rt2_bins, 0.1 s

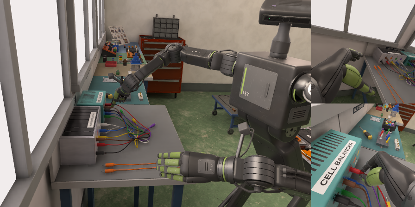R 506 -576 77, 42 -15 -90, -33 -94 1, 0, tips 13 42 123, 17 52 125, 7 45 63, -10 42 56, -22 42 51. L 524 161 192, -2 -85 -53, -96 17 -24, 96, tips 15 12 123, 21 -106 124, 4 -106 125, -13 -107 122, -28 -104 102. Base. Camera 872 685 602, -42 -83 -36, -90 42 6

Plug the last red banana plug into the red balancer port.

0 128 128 128 128 128 128 255 128 128 128 128 128 128 128 128 128 128 128 128 128 128 128 128 128 128 128 128 128 0 128 128 128 128 128 128 128 128 128 128 128 128 128 128 128 128 128 128
